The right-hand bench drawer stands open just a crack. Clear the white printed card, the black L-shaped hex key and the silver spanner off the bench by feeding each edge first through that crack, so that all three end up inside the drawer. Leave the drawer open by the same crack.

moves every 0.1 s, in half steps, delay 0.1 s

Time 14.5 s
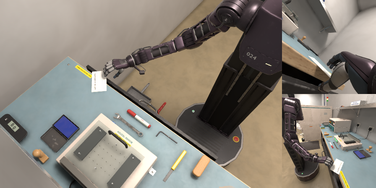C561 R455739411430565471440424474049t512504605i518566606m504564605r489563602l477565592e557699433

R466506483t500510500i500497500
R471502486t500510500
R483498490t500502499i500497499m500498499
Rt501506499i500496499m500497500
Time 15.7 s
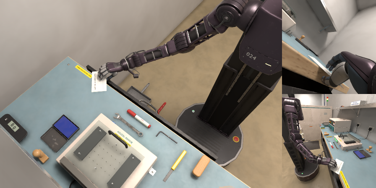C561 R447741408430565470440424475022t513522604i518557605m504556605r489557602l476558592e548698428

Rt500504500i500496500m500495500r500495500l501495500
Rt500504500i500496500m500495500r500495500l501494500
Rt500504500i500496500m500495500r500495500l500495500
Rt500504500i500496500m500495500r500495500l500495500
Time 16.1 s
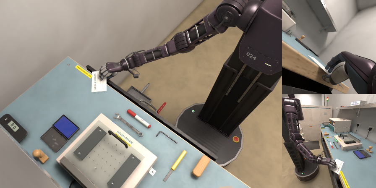C561 R447741408430565470440424475010t513528604i518551605m504550605r489550602l477551592e548698428

Rt500504500i500496500m500497500r500495500l500495500
Rt500501500i500496500m500500499r500495500l500495500
Rt500500499i500495500m500500499r500495500l500496500
Rt500502499i500499500m500498499r500498500
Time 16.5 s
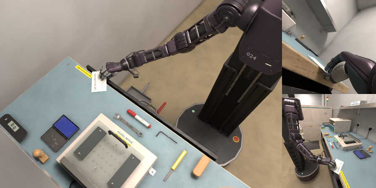C561 R447741408430564470441424475008t513528605i518548606m504549605r489545603l477545592e548698428

Rt500508498i500498499m500497500
Rt501511497i500498498m500497499r500498499
Rm500497499
R501494498t501508498
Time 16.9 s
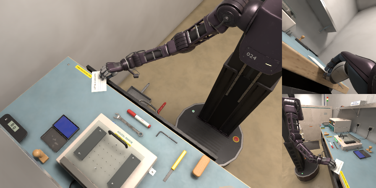C561 R447741408429564470441423475005t513530604i518547605m503548605r489545603l477544592e548698428

R501480498m500496498
R506464498501496498500r501496499
R515446500505490496500
R527436498508484493500t499504499i499496499
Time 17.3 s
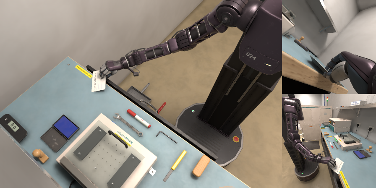C561 R448736408431565469440424473001t513533604i518547605m503546604r489543602l477544592e551698431

R538434495510480491500
R548442494511476488500
R552454493513470488500t500503499m500500501
R554466493515468487500
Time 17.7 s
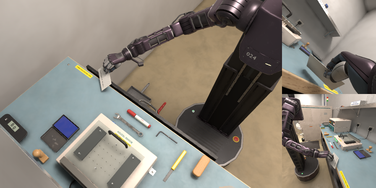C561 R457724407442573465441432457000t513534604i517546605m503545604r490542602l477544592e555685454

R554476491516468485500
R555486490516468485500m500499500l500499500
R555494490516468485500r500499499
R556502492514468485500i500496499
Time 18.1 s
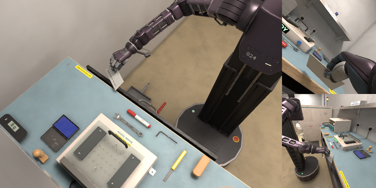C561 R467721406456581463445442440000t513534604i517546605m503545605r490542602l477544592e552673463

R554508493514470485500
R544510493513476488500t500504499
R524506495507486494500
hold
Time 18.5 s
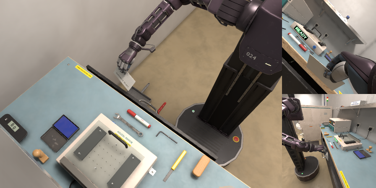C561 R478723405471588463453453425000t513533604i517546605m503545605r490542601l477543592e548660468

hold
hold
Rl500499500
hold
R497500497
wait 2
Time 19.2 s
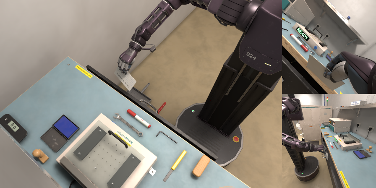C561 R477723405471588463454453425000t513533604i517546605m503545605r490542601l476542592e548660468

hold
R498508492506496500500
R492520488509492502500
R489534482509492502500e477522478
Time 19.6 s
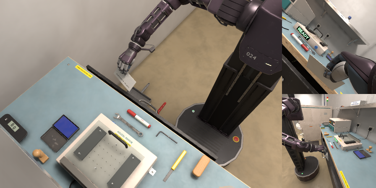C561 R477724404471589465455455423000t513533604i517546605m503545605r490542601l476542592e547660468

R486544479
R485550477502498499500
R484550475
R484552475
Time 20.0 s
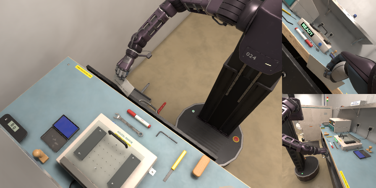C561 R474733400472590466457457421000t513533604i517546605m503545605r490542601l476542592e543666463

R483554476
R483552476
R485550477
R491532484
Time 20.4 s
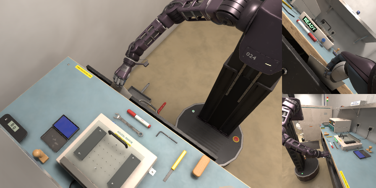C561 R470745395472590466458456421000t513533604i517546605m503545605r490542601l476542592e539677452

hold
hold
hold
hold
